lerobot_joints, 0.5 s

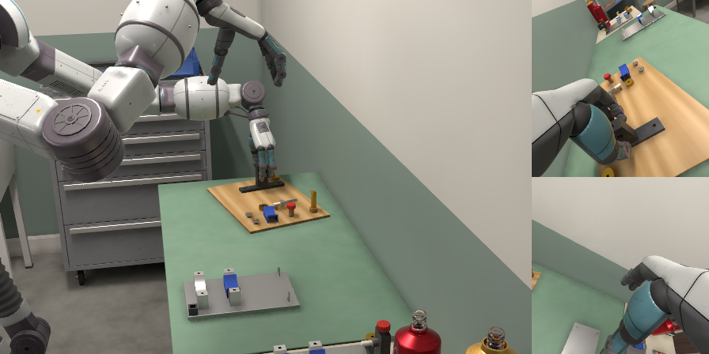R joints 89 37 -50 110 54 -105 54, 700 -122 523, 0 0 -100, 100 0 0, 119, tips 21 -14 152, 30 130 154, 6 130 155. L joints 52 41 -25 57 82 -80 -78, 746 470 67, 1 1 -100, -36 93 1, 36, tips 21 -30 153, 33 -87 155, 9 -86 154. Torso joints 544. Camera 699 -1644 892, 3 93 -37, 100 -3 -2
{"right_j1.pos": 88.7, "right_j2.pos": 36.9, "right_j3.pos": -50.3, "right_j4.pos": 109.7, "right_j5.pos": 54.3, "right_j6.pos": -104.7, "right_j7.pos": 54.1, "right_grip.pos": 100, "right_thumb_x.pos": 21.3, "right_thumb_y.pos": -13.6, "right_thumb_z.pos": 151.9, "right_index_x.pos": 29.9, "right_index_y.pos": 129.6, "right_index_z.pos": 153.6, "right_middle_x.pos": 5.7, "right_middle_y.pos": 130.3, "right_middle_z.pos": 154.5, "left_j1.pos": 52.4, "left_j2.pos": 41.3, "left_j3.pos": -24.9, "left_j4.pos": 57.0, "left_j5.pos": 82.5, "left_j6.pos": -80.4, "left_j7.pos": -77.9, "left_grip.pos": 31, "left_thumb_x.pos": 21.4, "left_thumb_y.pos": -29.7, "left_thumb_z.pos": 153.4, "left_index_x.pos": 33.4, "left_index_y.pos": -86.5, "left_index_z.pos": 154.6, "left_middle_x.pos": 8.6, "left_middle_y.pos": -86.5, "left_middle_z.pos": 154.4, "t1.pos": 544.5}

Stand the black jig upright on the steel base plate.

{"right_j1.pos": 88.6, "right_j2.pos": 36.9, "right_j3.pos": -50.3, "right_j4.pos": 109.7, "right_j5.pos": 54.3, "right_j6.pos": -104.7, "right_j7.pos": 54.1, "right_grip.pos": 100, "right_thumb_x.pos": 21.2, "right_thumb_y.pos": -13.5, "right_thumb_z.pos": 151.9, "right_index_x.pos": 30.0, "right_index_y.pos": 129.5, "right_index_z.pos": 153.6, "right_middle_x.pos": 5.7, "right_middle_y.pos": 130.2, "right_middle_z.pos": 154.5, "left_j1.pos": 52.4, "left_j2.pos": 41.3, "left_j3.pos": -24.9, "left_j4.pos": 57.1, "left_j5.pos": 82.4, "left_j6.pos": -80.3, "left_j7.pos": -77.8, "left_grip.pos": 20, "left_thumb_x.pos": 21.5, "left_thumb_y.pos": -36.5, "left_thumb_z.pos": 153.4, "left_index_x.pos": 33.4, "left_index_y.pos": -79.5, "left_index_z.pos": 154.7, "left_middle_x.pos": 8.6, "left_middle_y.pos": -80.0, "left_middle_z.pos": 154.4, "t1.pos": 544.5}
